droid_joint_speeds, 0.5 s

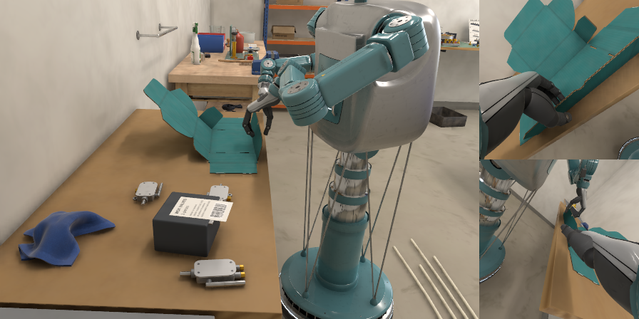R joints -45 41 38 114 106 -72 -86, 222 -379 863, 11 22 -97, 42 88 24, 30, tips 55 104 74, 27 144 97, 4 154 101. L joints 68 10 -93 120 28 -100 92, 344 -42 907, -6 1 -100, -98 20 6, 30, tips 15 -24 125, 21 -69 126, 4 -69 126. Torso joints 334. Base. Camera 700 1126 1331, -22 -89 -40, -97 23 2

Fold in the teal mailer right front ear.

[0.00, 0.00, 0.00, 0.00, 0.00, 0.00, 0.00, 0.69, 0.000, 0.000, 0.000, 0.000, 0.000, 0.000, 0.000, 0.000, 0.000, 0.00, 0.00, 0.00, 0.00, 0.00, 0.00, 0.00, 0.83, 0.001, -0.013, 0.000, 0.000, 0.016, 0.000, 0.000, 0.015, 0.000, 0.000, 0.000, 0.000, 0.000]
